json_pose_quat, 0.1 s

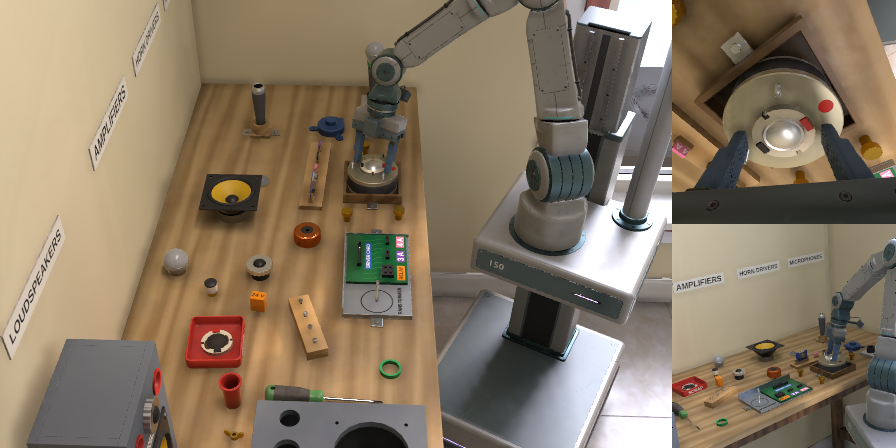R 133 -399 68, 24 -1 -97, 3 100 0, 68. Base. Camera 1470 295 1153, -66 -39 -64, -51 86 0
{"arm": {"position": [0.133, -0.399, 0.068], "rotation": [0.120, 0.016, 0.993, -0.003], "gripper": 0.068}, "base": [0.000, 0.000, 0.000]}

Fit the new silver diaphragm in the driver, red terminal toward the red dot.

{"arm": {"position": [0.130, -0.403, 0.091], "rotation": [0.108, -0.012, 0.994, -0.017]}}
